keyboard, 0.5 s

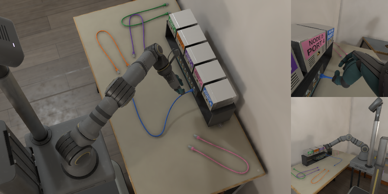R 194 1435 769, 57 82 8, 17 -2 -99, 6, tips 14 26 90, 15 53 92, 5 36 61. Base. Camera 2351, 2 89 45, 100 -2 0

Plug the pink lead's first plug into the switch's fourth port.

> d5 s10 q5 z5 thumb 1 -4 0 index 0 3 0
